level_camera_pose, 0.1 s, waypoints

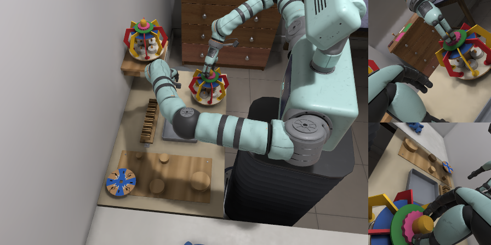R 115 909 939, 1 100 1, -57 1 -82, 31, tips 13 17 105, 18 61 106, 3 61 105. L -51 871 817, 3 100 3, -30 3 -95, 61, tips 13 -3 105, 18 -76 105, 3 -76 105. Base. Camera 1082, 0 81 58, 100 0 0
R529727485501600501443501418031t500500500i500500500m500500500 L487718454503600503470503405061t500500500i500500500m500500500 B500500500

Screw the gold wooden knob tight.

R529727484500600500521500402032t500499500 L487718454502600502471502404060
